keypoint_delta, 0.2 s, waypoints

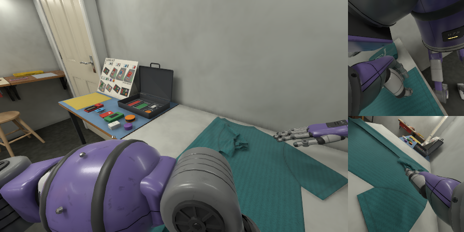R 462 337 337, 0 100 0, -81 0 59, 30, tips 56 103 74, 27 144 97, 4 154 102, -18 145 97. L 103 329 11, 0 100 0, -81 0 58, 30, tips 15 -25 124, 21 -69 125, 4 -69 125, -13 -70 122. Base. Head -19 29. Camera 399, 0 49 87, 100 0 0

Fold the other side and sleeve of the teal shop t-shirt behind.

R490500507499500500499500500t500501501i500500500m500500500r500499500 L499500500497500503505500498t500500500i500500500m500499500r500500500 B492494500
